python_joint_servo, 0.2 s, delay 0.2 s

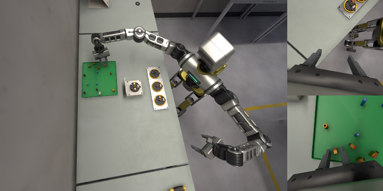R joints 106 58 -119 38 -55 91 -100, 489 -534 35, 7 30 -95, 97 -23 0, 29. L joints 122 74 -96 100 -54 99 -55, 379 306 177, 0 -42 -91, -100 -1 0, 84. Torso joints 297. Base. Camera 700 60 953, -29 -21 -93, -77 63 10
right.servo_j([1.857, 1.019, -2.079, 0.662, -0.961, 1.584, -1.742])
right.gripper.move(0.029)
left.servo_j([2.130, 1.291, -1.679, 1.751, -0.951, 1.731, -0.960])
left.gripper.move(0.084)
torso.move(0.297)
base.move(0.000, 0.000, 0.000)

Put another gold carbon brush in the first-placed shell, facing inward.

right.servo_j([1.848, 1.027, -2.077, 0.684, -0.961, 1.566, -1.734])
